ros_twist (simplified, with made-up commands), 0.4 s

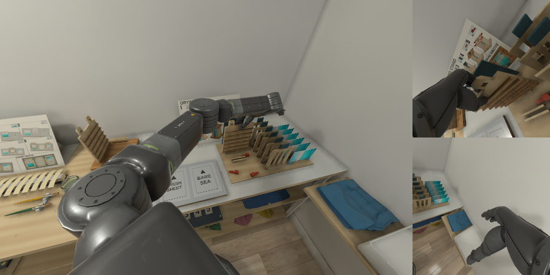R 462 -227 630, 0 0 -100, 100 0 0, 96, tips 15 -12 123, 21 106 124, 4 106 125, -13 107 122, -28 104 102. L 597 361 216, -35 21 -92, -50 -86 0, 4, tips 15 -36 125, 24 -56 125, 7 -55 126, -10 -40 63, -21 -39 57. Base. Head 46 42. Camera 52 60 670, 52 53 -67, 72 -70 0

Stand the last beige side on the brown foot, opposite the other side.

right_twist: {linear: {x: 0.001, y: 0.001, z: 0.000}, angular: {x: 0.00, y: 0.00, z: 0.00}}
right_gripper: {position: 0.096}
right_thumb: {thumb_x: 0.000, thumb_y: 0.000, thumb_z: 0.000}
right_index: {index_x: 0.000, index_y: 0.000, index_z: 0.000}
right_middle: {middle_x: 0.000, middle_y: 0.000, middle_z: 0.000}
right_ring: {ring_x: 0.000, ring_y: 0.000, ring_z: 0.000}
right_little: {little_x: 0.000, little_y: 0.000, little_z: 0.000}
left_twist: {linear: {x: 0.002, y: 0.002, z: 0.050}, angular: {x: 0.00, y: 0.00, z: 0.00}}
left_gripper: {position: 0.000}
left_thumb: {thumb_x: 0.000, thumb_y: 0.000, thumb_z: 0.000}
left_index: {index_x: -0.002, index_y: 0.003, index_z: -0.002}
left_middle: {middle_x: 0.000, middle_y: 0.000, middle_z: 0.000}
left_ring: {ring_x: 0.000, ring_y: 0.000, ring_z: -0.007}
left_little: {little_x: -0.001, little_y: 0.002, little_z: -0.003}
cmd_vel: {linear: {x: 0.000, y: 0.000}, angular: {z: 0.000}}
head: {pan: 0.00, tilt: 0.00}
